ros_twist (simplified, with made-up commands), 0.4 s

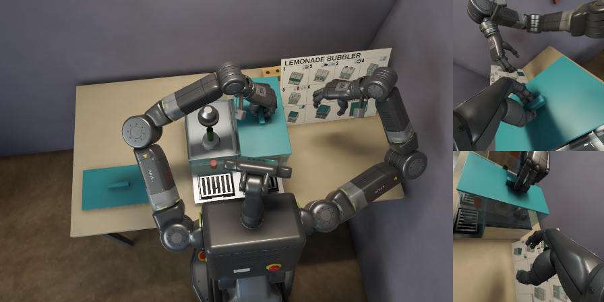R 437 -313 303, -4 -5 -100, 58 82 -7, 62, tips 15 8 125, 24 85 126, 7 85 125, -10 40 66, -22 39 59. L 434 -82 324, 2 1 -100, 3 100 1, 13, tips 15 -32 124, 23 -60 125, 6 -60 125, -10 -42 56, -22 -42 51. Base. Camera -81 99 1343, 36 -5 -93, -12 -99 1

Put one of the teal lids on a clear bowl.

right_twist: {linear: {x: 0.000, y: 0.000, z: 0.000}, angular: {x: 0.00, y: 0.00, z: 0.00}}
right_gripper: {position: 0.062}
right_thumb: {thumb_x: 0.000, thumb_y: 0.000, thumb_z: 0.000}
right_index: {index_x: 0.000, index_y: 0.000, index_z: 0.000}
right_middle: {middle_x: 0.000, middle_y: 0.000, middle_z: 0.000}
right_ring: {ring_x: 0.000, ring_y: 0.000, ring_z: 0.000}
right_little: {little_x: 0.000, little_y: 0.000, little_z: 0.000}
left_twist: {linear: {x: -0.001, y: -0.001, z: -0.001}, angular: {x: -0.01, y: 0.00, z: 0.00}}
left_gripper: {position: 0.017}
left_thumb: {thumb_x: -0.003, thumb_y: 0.051, thumb_z: 0.016}
left_index: {index_x: 0.003, index_y: -0.025, index_z: 0.007}
left_middle: {middle_x: 0.002, middle_y: -0.030, middle_z: 0.012}
left_ring: {ring_x: 0.000, ring_y: 0.000, ring_z: 0.000}
left_little: {little_x: 0.000, little_y: 0.000, little_z: 0.000}
cmd_vel: {linear: {x: 0.000, y: 0.000}, angular: {z: 0.000}}
